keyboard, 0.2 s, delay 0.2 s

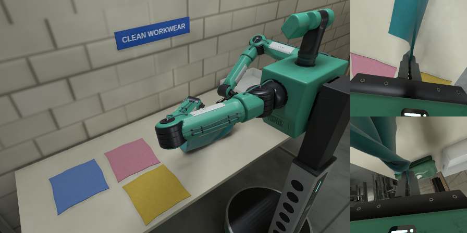R 384 829 1263, 58 74 35, -36 -15 92, 4. L 36 827 1009, -10 99 14, 57 17 -80, 3. Base. Camera 1025, -3 58 81, 100 5 0

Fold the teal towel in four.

R> d12 f19 s18 i2 q1 j2 x3 L> d13 f19 s18 i2 j2 x2
